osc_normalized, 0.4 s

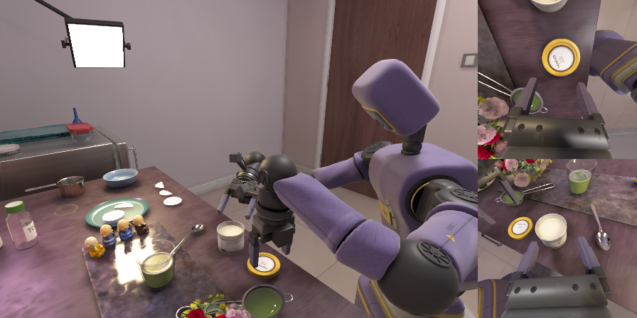R 511 28 63, 26 86 -44, 96 -29 -1, 64. L 424 174 57, 4 -9 -99, -84 -54 1, 64. Camera 442 595 395, 9 -94 -32, -100 -9 -2

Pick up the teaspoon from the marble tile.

[0.300, 0.015, 0.048, -0.126, 0.064, -0.367, -0.68, 0.048, 0.114, 0.240, -0.363, -0.150, -0.120, -0.65]
